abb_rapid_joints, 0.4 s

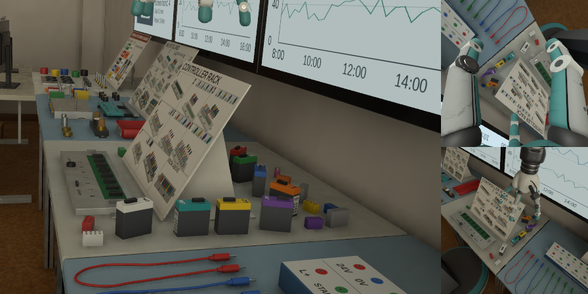R joints 51 29 120 0 31 -141, 346 -346 1163, 0 0 -100, 0 100 0, 158, tips 0 -90 147, 85 -28 147, 53 73 147, -53 73 147, -85 -28 147. Torso joints 983. Base. Camera 124 -1185 1160, 32 92 -24, 95 -31 9
MoveAbsJ [50.5,29.1,119.7,0.0,31.3,-140.5], vmax, fine, tool0;
g_MoveTo 158.1;
Set_thumb [0.0,-89.8,146.7];
Set_index [85.5,-27.9,146.7];
Set_middle [52.8,72.8,146.7];
Set_ring [-52.8,72.8,146.7];
Set_little [-85.5,-27.8,146.7];
Set_torso [983.4];
Set_base [0.0,0.0,0.0];

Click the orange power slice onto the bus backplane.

MoveAbsJ [49.7,30.5,117.3,-0.1,32.4,-137.2], vmax, fine, tool0;
g_MoveTo 157.5;
Set_thumb [0.0,-85.9,146.7];
Set_index [81.5,-26.9,146.7];
Set_middle [49.8,68.8,146.7];
Set_ring [-49.8,68.8,146.7];
Set_little [-81.5,-26.9,146.7];
